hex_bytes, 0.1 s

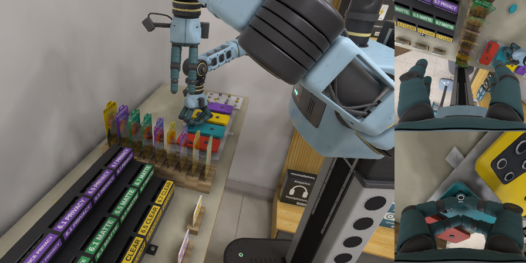R 31 535 891, 8 99 -14, 87 0 49, 6, tips 19 -10 107, 19 12 107, -19 6 107, -19 -4 108. L -16 232 606, 0 100 0, -1 0 100, 112, tips 19 66 131, 19 -66 131, -19 -66 131, -19 66 131. Base. Camera 568, 4 53 85, 100 -7 0

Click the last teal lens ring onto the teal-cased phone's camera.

8048047FE800800800FFF8008008008008008008008008008008008007FD8047FF800800800000800800800800800800800800800800800800800800800
